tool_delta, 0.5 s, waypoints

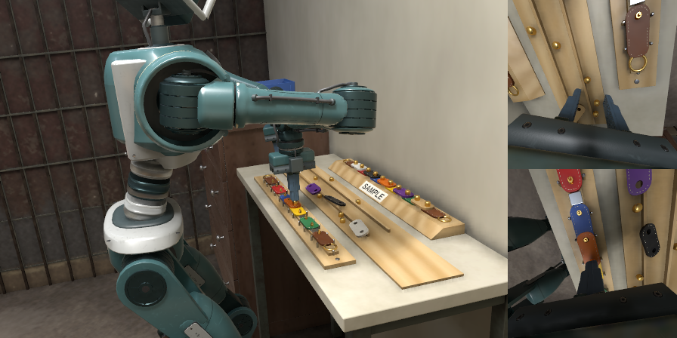R 70 429 1121, 1 100 -1, 97 0 23, 0. L 77 420 1457, 15 99 5, -97 14 21, 42. Base. Camera 1283, -3 29 96, 100 9 0

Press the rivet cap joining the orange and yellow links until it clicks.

R499500519500500500500 L408468515512492543500 B500500500
